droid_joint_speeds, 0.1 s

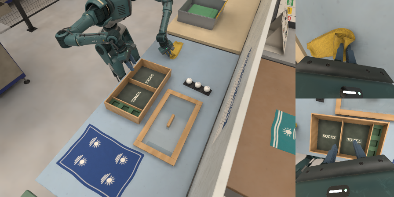R joints 101 90 -92 110 93 -74 0, 434 -422 250, 39 15 -91, 35 -94 0, 50. L joints 87 0 -121 77 76 -79 52, 484 38 20, 22 36 -90, -46 -78 -43, 10. Torso joints 412. Base. Camera 921 -1100 1009, -30 53 -80, 88 48 -2

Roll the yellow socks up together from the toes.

[0.00, 0.00, 0.00, 0.00, 0.00, 0.00, 0.00, 0.55, 0.00, 0.02, 0.02, 0.00, 0.02, 0.02, -0.03, 0.95, 0.000, 0.000, 0.000, 0.00]
